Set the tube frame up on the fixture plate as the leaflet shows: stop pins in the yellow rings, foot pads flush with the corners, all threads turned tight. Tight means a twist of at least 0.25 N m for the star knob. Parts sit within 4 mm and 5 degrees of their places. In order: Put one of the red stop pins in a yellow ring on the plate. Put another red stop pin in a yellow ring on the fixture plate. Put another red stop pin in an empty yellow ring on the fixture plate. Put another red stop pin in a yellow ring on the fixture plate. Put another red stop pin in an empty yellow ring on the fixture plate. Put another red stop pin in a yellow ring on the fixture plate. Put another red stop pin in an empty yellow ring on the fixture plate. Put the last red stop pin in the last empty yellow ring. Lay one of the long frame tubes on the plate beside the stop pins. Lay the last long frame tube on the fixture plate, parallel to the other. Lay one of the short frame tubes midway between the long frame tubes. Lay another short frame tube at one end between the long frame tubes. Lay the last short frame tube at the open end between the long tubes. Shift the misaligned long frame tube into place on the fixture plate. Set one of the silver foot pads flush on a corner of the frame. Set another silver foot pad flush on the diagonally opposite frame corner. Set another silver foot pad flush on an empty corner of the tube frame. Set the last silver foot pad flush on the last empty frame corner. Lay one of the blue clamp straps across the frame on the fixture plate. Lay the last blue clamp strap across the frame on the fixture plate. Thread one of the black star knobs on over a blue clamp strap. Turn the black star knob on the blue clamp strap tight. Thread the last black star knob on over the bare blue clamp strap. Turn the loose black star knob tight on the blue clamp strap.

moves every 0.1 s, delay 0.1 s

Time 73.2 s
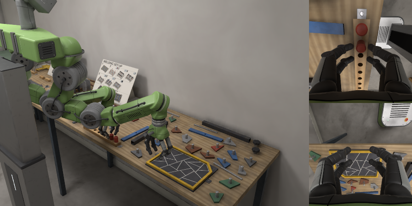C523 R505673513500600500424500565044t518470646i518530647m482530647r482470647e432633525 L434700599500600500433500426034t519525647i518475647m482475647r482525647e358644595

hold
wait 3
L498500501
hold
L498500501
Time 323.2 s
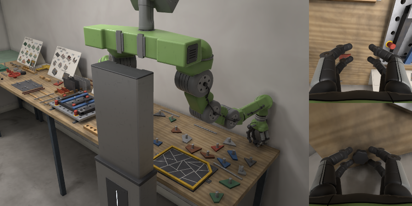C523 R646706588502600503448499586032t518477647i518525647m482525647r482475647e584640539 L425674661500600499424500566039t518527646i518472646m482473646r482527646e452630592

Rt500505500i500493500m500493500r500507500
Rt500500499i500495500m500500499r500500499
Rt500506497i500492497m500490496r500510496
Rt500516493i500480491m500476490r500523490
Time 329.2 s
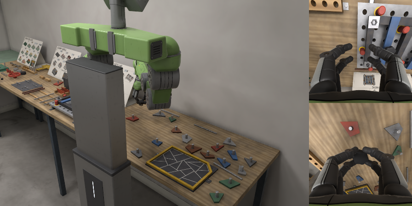C523 R473675660500600500591500541008t519488645i518513645m482518646r482483646e487613586 L391674678500600499424500565039t518527646i518472646m482473646r482527646e416630609

Ri502478489m502471486r502529485 B488552500
Ri502478489m502471486r502529485 B487555500
Ri502479489m502471486r502529485 B487557500
Rt498514494i502479490m502471486r502529486 B487558500
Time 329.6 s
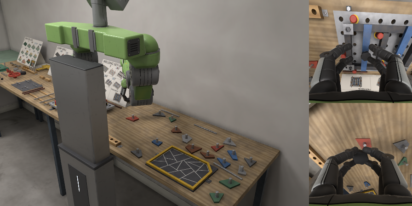C523 R452675671500600500591500541009t519488645i518513645m482518646r482483646e466613597 L370674688500600499424500565039t518527646i518472646m482473646r482527646e394630620

Ri502479490m502471486r502529486 B486558501
Ri502479490m502471486r502529486 B486559501
Ri502479490m502472487r502529486 B486559500
Ri502480490m502472487r502528486 B486559500
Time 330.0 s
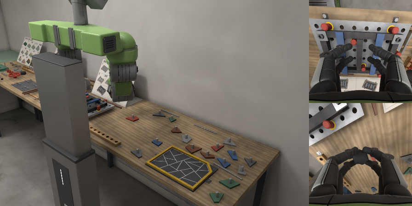C523 R428675683500600500591500542009t519488646i518513645m482518646r482483646e443613608 L346674700500600499424500565039t518527646i518472646m482473646r482527646e371630632

Rt499514494i502480490m502472487r502528486 B486559501
Rt499513494i502480490m502472487r502528486 B486558501
Ri502480491m502472487r502528487 B487557500
Ri502480491m502473487r502528487 B487556500
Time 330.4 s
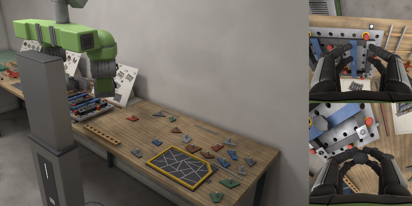C523 R405675694500600500591500542009t519488646i518513645m482518646r482483646e419613620 L323674711500600499424500565039t518527646i518472646m482473646r482527646e348630643

Ri502480491m502473487r502528487 B487554500
Ri502480490m502473487r502528486 B488551500
Ri502480490m502473487r502528486 B489549500
Ri502480490m502473487r502528486 B489547501
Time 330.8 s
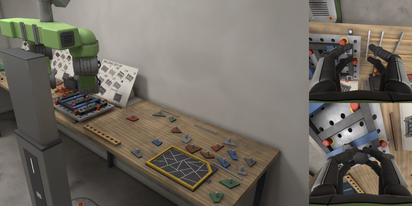C523 R384675705500600500591500542009t519488646i518513646m482518646r482483646e399613630 L301674722500600499424500565039t518527646i518472646m482473646r482527646e327630653

Ri503480490m502473487r502528486 B489544501
Ri503480491m502473487r502528486 B490540500
Ri503480491m502473487r502528486 B492537500
Ri503480491m502473487r502528486 B492534500
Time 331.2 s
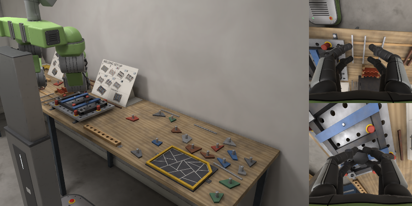C523 R366675713500600500591500542009t519488646i518513646m482518646r482483646e382613638 L284674730500600499424500565039t518527646i518472646m482473646r482527646e310630661

Ri503480491m503473487r502528486 B493530500
Ri503480490m503473487r503528486 B494526500
Ri503480490m503473487r503528486 B495522500
Ri503480491m503473487r503528486 B496517500
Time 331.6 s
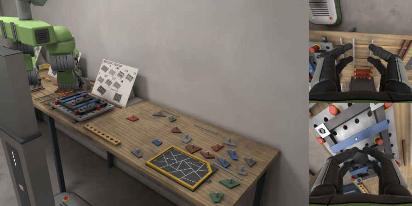C523 R355675719500600500591500542009t519488646i518513646m482518646r482483646e371613643 L273674736500600499424500565039t518527646i518472646m482473646r482527646e300630666

Ri503480491m503473487r503528486 B497513500
Ri503480491m503473487r503528486 B498509500
Ri503480491m503473487r503528486
Ri503480491m503473487r503528486
